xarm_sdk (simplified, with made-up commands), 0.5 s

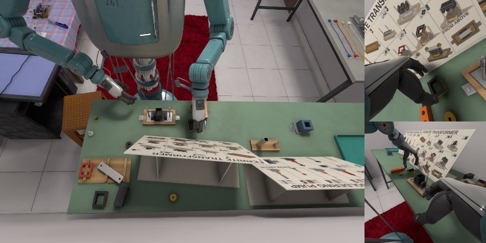R 251 -39 871, -29 50 -82, 87 50 0, 54, tips 15 12 124, 21 81 126, 4 81 125. L 384 253 857, 0 0 -100, -99 -12 0, 70, tips 15 -4 124, 24 -89 125, 6 -89 125. Base. Camera 713 150 1558, -42 6 -90, 2 100 6
right.set_servo_cartesian([251.1, -38.9, 870.9, 179.9, -35.2, 120.1])
right.set_gripper_position(481)
right.move_thumb(14.7, 12.0, 124.4)
right.move_index(21.2, 81.3, 125.5)
right.move_middle(3.9, 81.4, 125.4)
left.set_servo_cartesian([384.2, 253.1, 857.0, 179.9, 0.2, -83.1])
left.set_gripper_position(618)
left.move_thumb(14.8, -4.5, 124.3)
left.move_index(24.2, -89.3, 125.1)
left.move_middle(6.5, -89.2, 125.2)
base.move(0.0, 0.0, 0.0)

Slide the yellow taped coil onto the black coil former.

right.set_servo_cartesian([251.0, -38.9, 870.9, 179.9, -35.2, 120.1])
right.set_gripper_position(486)
right.move_index(21.2, 81.5, 125.5)
right.move_middle(3.9, 81.0, 125.3)
left.set_servo_cartesian([384.2, 251.4, 826.1, 179.9, 0.2, -83.6])
left.set_gripper_position(622)
left.move_thumb(14.9, -3.8, 124.3)
left.move_index(24.1, -89.5, 125.1)
left.move_middle(6.4, -89.8, 125.2)
